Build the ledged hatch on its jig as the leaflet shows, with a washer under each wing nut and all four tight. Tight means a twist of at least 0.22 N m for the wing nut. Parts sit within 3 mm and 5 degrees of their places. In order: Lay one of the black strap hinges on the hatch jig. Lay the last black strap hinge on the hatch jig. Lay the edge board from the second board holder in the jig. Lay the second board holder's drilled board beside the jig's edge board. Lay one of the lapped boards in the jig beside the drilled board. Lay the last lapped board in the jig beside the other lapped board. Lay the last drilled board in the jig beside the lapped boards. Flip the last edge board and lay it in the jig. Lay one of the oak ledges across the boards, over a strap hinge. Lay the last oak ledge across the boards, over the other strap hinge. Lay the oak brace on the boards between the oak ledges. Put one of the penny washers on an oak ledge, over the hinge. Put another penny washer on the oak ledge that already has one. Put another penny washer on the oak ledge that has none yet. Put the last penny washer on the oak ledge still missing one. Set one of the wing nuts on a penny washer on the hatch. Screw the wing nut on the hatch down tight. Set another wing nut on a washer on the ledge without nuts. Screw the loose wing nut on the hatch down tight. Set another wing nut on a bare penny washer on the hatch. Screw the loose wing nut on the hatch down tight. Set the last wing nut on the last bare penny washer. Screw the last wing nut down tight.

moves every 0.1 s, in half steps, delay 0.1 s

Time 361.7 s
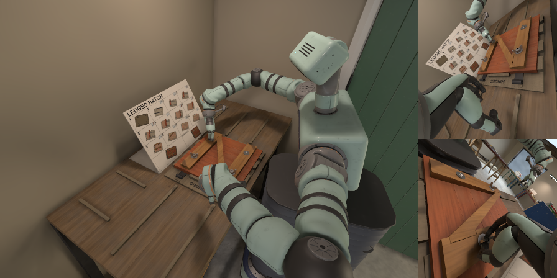C537 R507666467500600500495500400004t512527590i515550592m506537556e567607524 L502648367500600500538500407027t513488591i513433591m506463562e542585282

R504502503500568500500
R503504504500568500500
R503502504500568500500m500501499
R503502504500568500500
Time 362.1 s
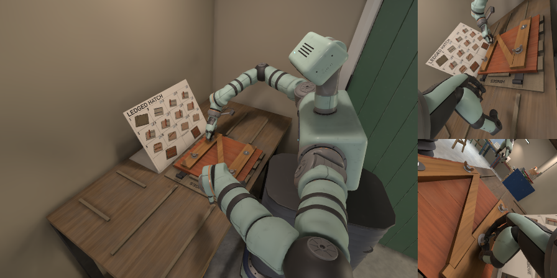C537 R507666467500600501447501415004t510526590i516549591m506537554e574601528 L502648367500600500538500407027t513488591i513433591m506463562e542585282

R504504503498566500500
R504504503498566502500
R503502504500568502500t510517490m500500499
R503502504500570500500
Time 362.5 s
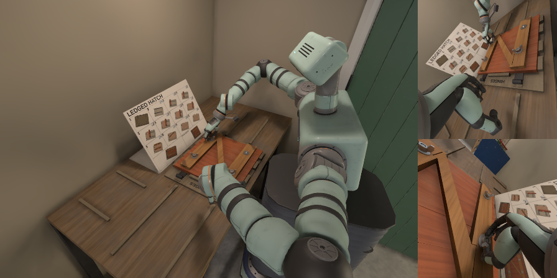C537 R507666467500600500413501451004t507527589i516549591m506538553e575597529 L502648367500600500538500407027t513488591i513433591m506463562e542585282

R503502504500570500500
R503502504500570502500t513517490
R503502504500554502500
R504502503500528500500
